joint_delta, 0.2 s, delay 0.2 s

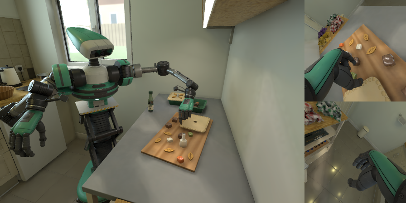R joints 51 54 -24 113 35 -108 61, 520 -349 177, 0 -1 -100, 78 -63 1, 40, tips 15 19 124, 21 74 125, 4 74 126, -12 75 122, -27 77 109. L joints 116 68 -120 79 133 -59 -69, 539 370 91, 3 2 -100, -45 89 1, 29, tips 15 -16 124, 15 -78 125, 6 -44 74, -10 -40 66, -21 -39 59. Torso joints 242. Base. Camera 1139 -245 540, -78 51 -36, 55 84 0

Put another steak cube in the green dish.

R501500501502501498500501t500499500i500500501m500500500r500500500l500500500 L455387527417545500511501t500500500i500500500m500500500r500500499l501500500 T499 B500500500
